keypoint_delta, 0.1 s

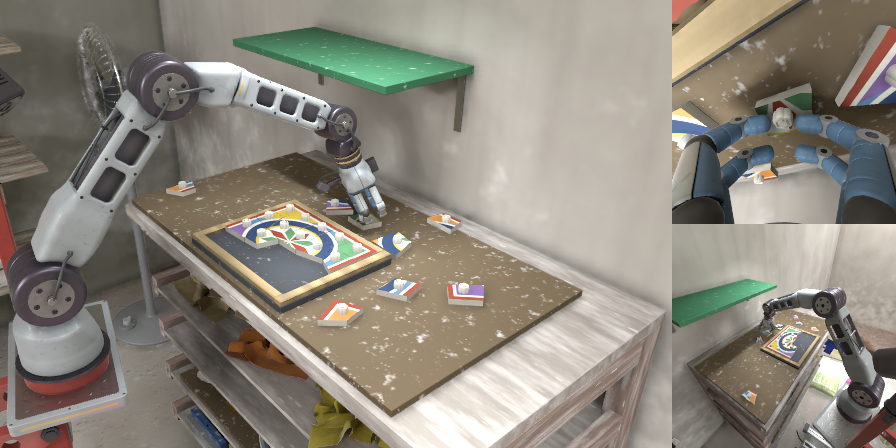R 85 674 1326, 36 93 9, -26 1 97, 23, tips 18 -20 131, 18 20 130, -18 19 131, -18 -19 131. Base. Camera 712, 0 47 88, 100 0 0

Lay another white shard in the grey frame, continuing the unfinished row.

R500503500499501505501501495t500502500i500496500m500495500r500505500 B500500500
